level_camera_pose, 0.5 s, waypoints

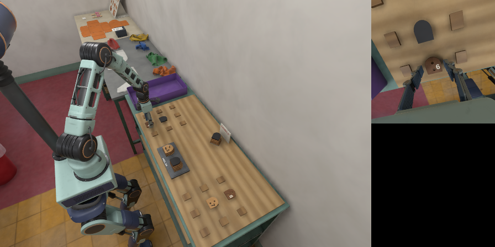R -271 948 910, 0 100 -1, 44 -1 -90, 65. Base. Camera 995, -2 73 68, 100 3 0
R432737478500600499544499410065 B500500500

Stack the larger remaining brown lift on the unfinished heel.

R432738477500600500544500410047
